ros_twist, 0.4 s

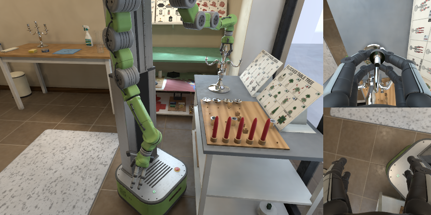R 170 -288 571, -20 -34 -92, -75 66 -8, 126, tips 18 -74 147, 18 74 147, -18 74 147, -18 -74 147. L 101 793 976, 0 0 -100, 90 44 0, 5, tips 19 10 146, 18 -11 146, -18 -11 146, -18 10 147. Base. Camera 743 -732 1379, -57 66 -49, 76 65 -1

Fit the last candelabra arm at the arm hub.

right_twist: {linear: {x: 0.000, y: 0.000, z: 0.000}, angular: {x: 0.00, y: 0.00, z: 0.00}}
right_gripper: {position: 0.126}
right_thumb: {thumb_x: 0.000, thumb_y: 0.000, thumb_z: 0.000}
right_index: {index_x: 0.000, index_y: 0.000, index_z: 0.000}
right_middle: {middle_x: 0.000, middle_y: 0.000, middle_z: 0.000}
right_ring: {ring_x: 0.000, ring_y: 0.000, ring_z: 0.000}
left_twist: {linear: {x: -0.007, y: -0.022, z: -0.003}, angular: {x: 0.01, y: 0.01, z: 0.00}}
left_gripper: {position: 0.000}
left_thumb: {thumb_x: 0.000, thumb_y: 0.000, thumb_z: 0.000}
left_index: {index_x: 0.000, index_y: 0.000, index_z: 0.000}
left_middle: {middle_x: 0.000, middle_y: 0.000, middle_z: 0.000}
left_ring: {ring_x: 0.000, ring_y: 0.000, ring_z: 0.000}
cmd_vel: {linear: {x: 0.000, y: 0.000}, angular: {z: 0.000}}
